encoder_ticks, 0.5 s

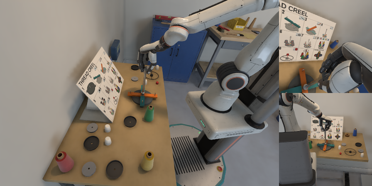R joints 23 -18 138 -44 36 47, 438 -214 233, 1 0 -100, 59 -80 0, 16, tips 22 47 176, 34 84 177, 9 86 178, -14 60 80, -31 60 72. Torso joints 508. Base. Camera 634 458 666, -18 -72 -66, -98 18 8
2313,1846,3620,1543,2457,2585,16,22,47,176,34,84,177,9,86,178,-14,60,80,-31,60,72,508,0,0,2048

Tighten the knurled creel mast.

2191,1974,3502,1338,2843,3001,1,21,62,171,32,75,175,8,73,172,-15,61,80,-31,59,72,508,0,0,2048
